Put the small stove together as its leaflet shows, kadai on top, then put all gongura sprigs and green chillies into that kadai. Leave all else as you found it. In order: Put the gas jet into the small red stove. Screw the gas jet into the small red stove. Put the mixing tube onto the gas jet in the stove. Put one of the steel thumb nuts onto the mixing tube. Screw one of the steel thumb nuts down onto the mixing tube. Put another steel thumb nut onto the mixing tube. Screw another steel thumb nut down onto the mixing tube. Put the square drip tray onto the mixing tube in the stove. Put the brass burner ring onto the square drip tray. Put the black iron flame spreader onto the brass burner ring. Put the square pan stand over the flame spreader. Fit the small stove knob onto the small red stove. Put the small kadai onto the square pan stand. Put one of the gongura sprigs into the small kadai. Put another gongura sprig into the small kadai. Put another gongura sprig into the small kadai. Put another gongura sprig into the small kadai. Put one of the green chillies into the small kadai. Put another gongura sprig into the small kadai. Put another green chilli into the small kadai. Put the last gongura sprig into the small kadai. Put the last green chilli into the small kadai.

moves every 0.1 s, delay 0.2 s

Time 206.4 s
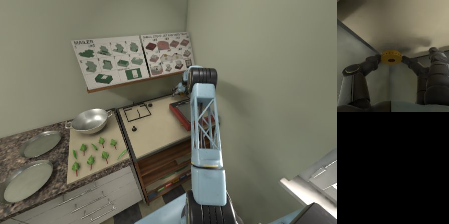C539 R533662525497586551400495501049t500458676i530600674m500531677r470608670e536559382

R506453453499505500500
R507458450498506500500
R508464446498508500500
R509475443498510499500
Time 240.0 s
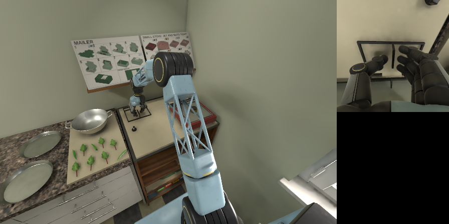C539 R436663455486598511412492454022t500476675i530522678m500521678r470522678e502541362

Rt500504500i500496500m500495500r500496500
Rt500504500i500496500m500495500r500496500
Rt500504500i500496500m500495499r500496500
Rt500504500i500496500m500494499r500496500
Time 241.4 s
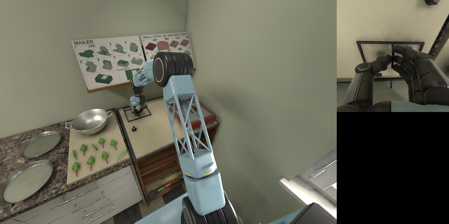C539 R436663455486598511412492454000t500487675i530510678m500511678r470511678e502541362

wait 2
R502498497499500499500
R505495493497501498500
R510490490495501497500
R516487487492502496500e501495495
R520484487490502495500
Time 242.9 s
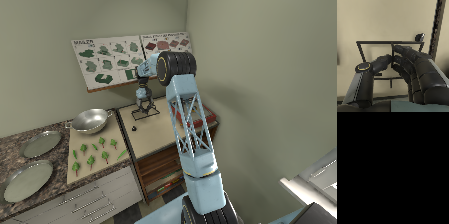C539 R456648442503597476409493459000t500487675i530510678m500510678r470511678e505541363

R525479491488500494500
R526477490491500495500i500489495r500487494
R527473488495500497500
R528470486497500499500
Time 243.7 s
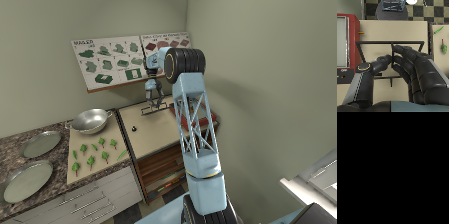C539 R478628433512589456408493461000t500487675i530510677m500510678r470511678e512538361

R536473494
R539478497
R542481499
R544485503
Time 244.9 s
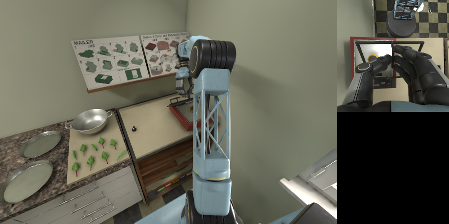C539 R532611439512589456408493461000t500487675i530510677m500510678r470511678e532531355

R538507513
R526511507502500500500
R514514503
R505510499
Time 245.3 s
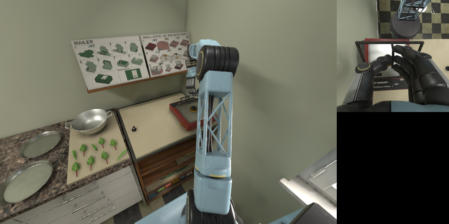C539 R549613445512589456408493461000t500487675i530510677m500510678r470511678e539536361

hold
hold
R499498500502500500500
hold
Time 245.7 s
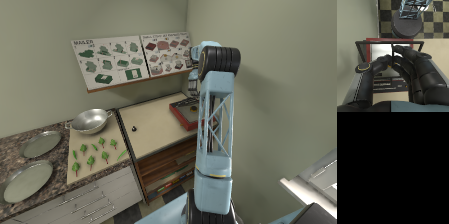C539 R551617445512589457408493461000t500487675i530510677m500510678r470511678e541537361

R500499500i500490496r500486493
hold
R500500499502500500500
R498502497503500499500
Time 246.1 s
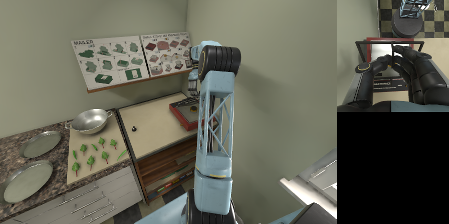C539 R551617446512590458408494461000t500487675i530510677m500510678r470511678e541536361

R497504494505501498500
R497506493506501498500
R497507493506501499500
R496506494505500499500
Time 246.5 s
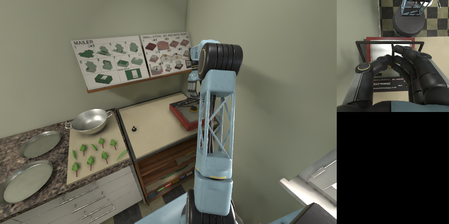C539 R551619444514591462408498462000t500487675i530510677m500510678r470511678e540534358

R495505495504500500500
R495503494504500501500
R499503496503500503500
R503505498503500505500
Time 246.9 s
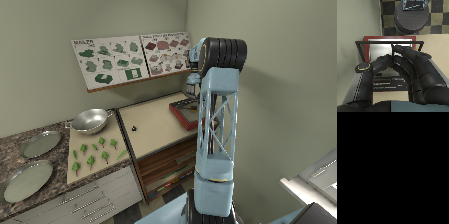C539 R549622442514593467408501462000t500487675i530510677m500510678r470511678e539530353

R507508499503500507500
R509509498503500508500
R509510497506500508500
R508513496508500507500
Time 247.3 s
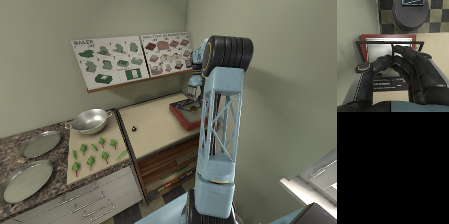C539 R550626441507595471408495462000t500487675i530510677m500510678r470511678e541528350

R506512494510500506500
R505512493511499506500
R504512493511500506500
R504512493511500505500
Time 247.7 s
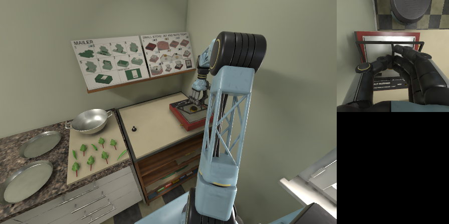C539 R553632439498598481409491461000t500487675i530510677m500510678r470511678e545525345

R504512494510500505500
R503511494509500504500
R503510495508500504500
R502509496508500504500
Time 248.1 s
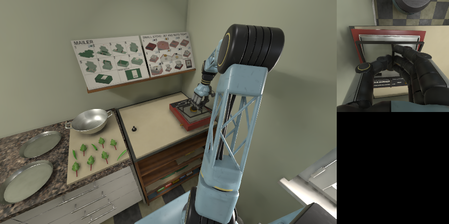C539 R555637437491599495409490459000t500487675i530510677m500510678r470511678e548521337

R502508496507500503500
R503508496506500503500
R502507496506500503500
R502507496506501503500
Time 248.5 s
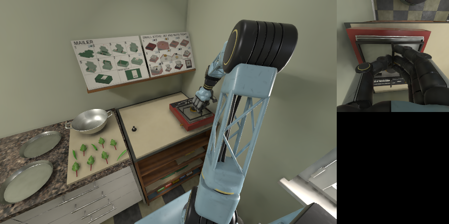C539 R555642436487599505410490458000t500487675i530510678m500510678r470511678e549518332

R501506497505500502500
R502505497504500502500
R501502498503500501500
hold
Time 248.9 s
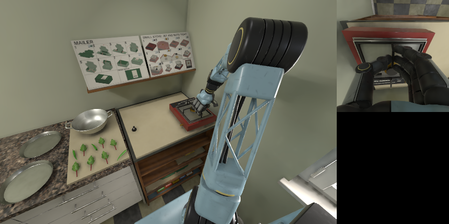C539 R556645435483598511410490457000t500487675i530510678m500510678r470511678e551517329

R500501500
hold
R500499500
hold
hold
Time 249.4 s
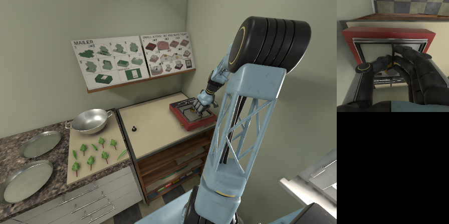C539 R556645434483598513410490457000t500487675i530510677m500510678r470511678e551517328

hold
Rt500519491i500490496m500489496
R500500500500500500500t500509496i500495498m500495498r500493497
Rt500499500i500499500m500499500r500501500
Ri500501500m500501500
hold
Rt500500499i500501500m500501500r500501500
Rt500499500i500501500m500501500r500501500
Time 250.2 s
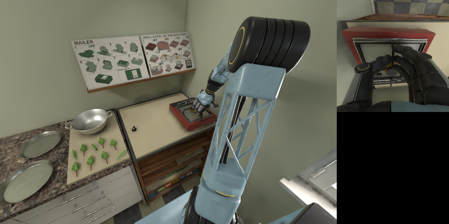C539 R556645434483598513410490457003t500485675i530511678m500512678r470512678e551517328

Rt500495500i500506500m500506500r500506500
Rt500491501i500508500m500508500r500507500
Ri500507500
Rt500496500
hold
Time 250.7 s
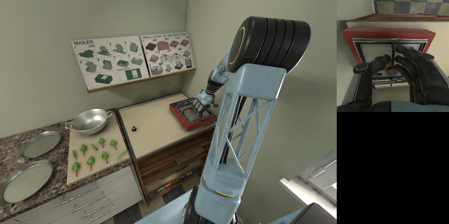C539 R556645434483598513410490457012t500481675i530516678m500517678r470517678e551517328

hold
hold
R500484500t500498500i500503500m500502499r500503499
R496469499t500497500m500503499
R478463496500501500500i500503500m500503500r500503500
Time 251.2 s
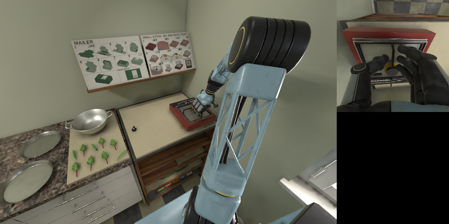C539 R556645434483598513410490457020t500477675i530520678m500520678r470520678e551517328

R457469494498503500500
R441481493497503499500
R434493491497503498500
R432500490497504498500
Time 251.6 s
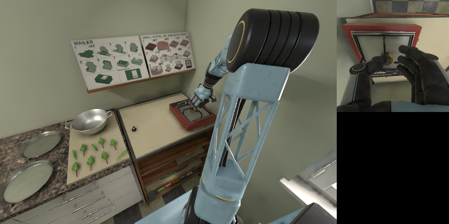C539 R547632433483598513409489459025t500474675i530523678m500523678r470523678e546513321

R432500490497504499500
R432499490497503499500
R432499490496503499500
R432500490496504498500
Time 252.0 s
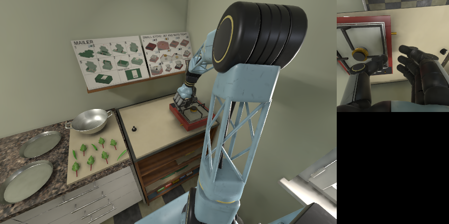C539 R520631429486599509407491464026t500474675i530524678m500523678r470523678e537511318

R432500490497504498500
R432501490498504499500
R433503490497503499500
R434510491497503499500
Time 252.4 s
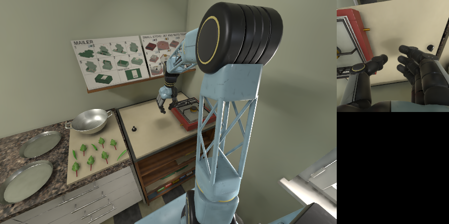C539 R492631424490599505405492470026t500474675i530524678m500523678r470523678e529512320

R436518492498503499500
R440528491498503499500
R444536492498502499500
R447542492499502500500
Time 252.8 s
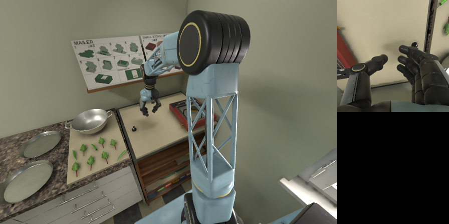C539 R464635420492600502403493475026t500474675i530524678m500523678r470523678e520515328

R451542493499502500500
R460536494499502500500
R471527496
R485514498
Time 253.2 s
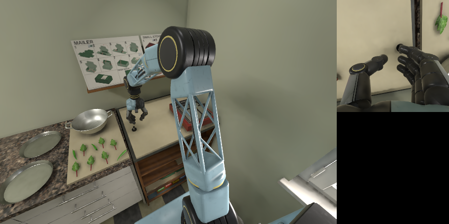C539 R441651417494600500402494479026t500474675i530524678m500523678r470523678e508523339

R495504499
hold
R501500500500500500500
hold
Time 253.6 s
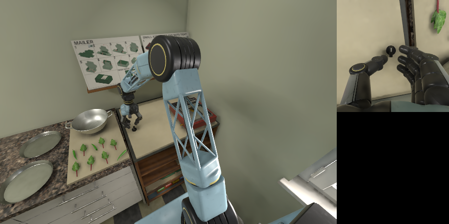C539 R433658416495600499402495480026t500474675i530524678m500523678r470523678e503527344

R501501500
R501510500
R502518500
R502520500
R501516500500500500500
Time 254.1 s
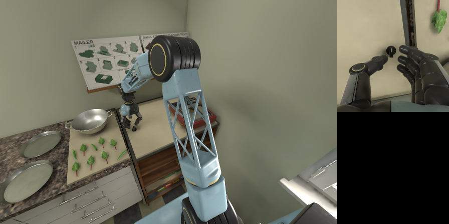C539 R433660416495600499402495480026t500474675i530524678m500523678r470523678e502527344

R501514499
R500513500
R500508500
hold
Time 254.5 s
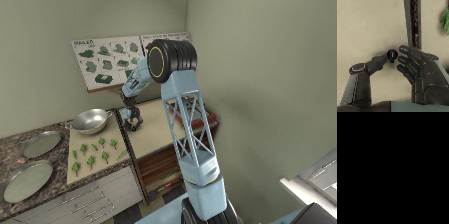C539 R434666415495600499402495480026t500474675i530524678m500523678r470523678e501530348

hold
Rt500501500i500499500m500498500r500499500
Rt500504500i500495500m500495500r500495500
hold
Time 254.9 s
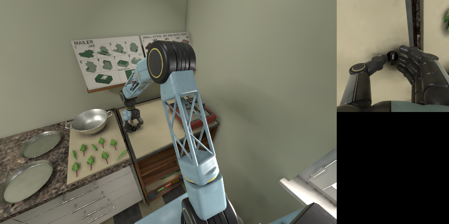C539 R434669415495600499402495480026t500474675i530524678m500523678r470523678e501531348

Rt500504500i500495500m500495500r500495500
Rt500504500i500495500m500495500r500495500
Rt500504500i500495500m500499500r500495500
Rt500504500i500495500r500495500
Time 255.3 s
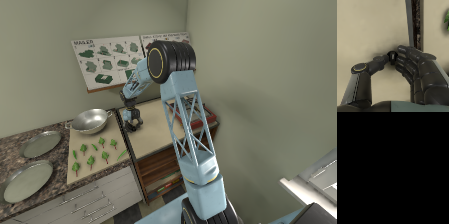C539 R434669415495600499402495480017t500478675i530518678m500519678r470518678e501530348

Rt500504500i500495500r500495500
Rt500504500i500495500r500495500
Rt500499500i500495500r500495500
Ri500495500r500495500
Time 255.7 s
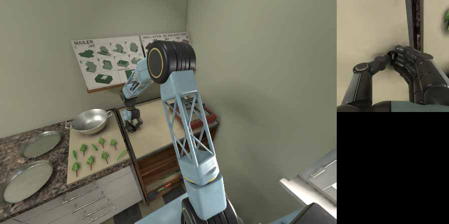C539 R434669415495600499402495480013t500482676i530512678m500519679r470512678e501530348

Rt500503499i500499499m500496499r500499499
Rt500508497i500498498m500494498r500498498
Rt500512496i500497498m500492498r500497498
Rm500492497
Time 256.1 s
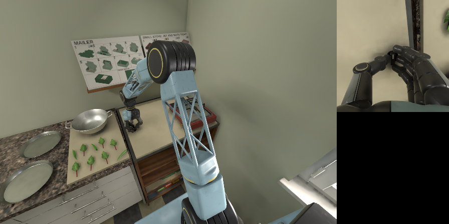C539 R434669415495600499402495480013t500482675i530508678m500519679r470508678e501530348

hold
hold
R507497505
R515492510500499500500
